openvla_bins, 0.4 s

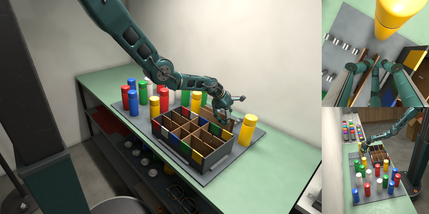R 322 74 907, 28 88 39, -77 44 -46, 3, tips 0 -13 153, 7 4 153, -7 4 154. Base. Camera 632, 0 -85 -52

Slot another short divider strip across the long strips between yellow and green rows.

128 106 115 128 128 128 42 128 147 116 107 116 110 150 115 108 128 128 128
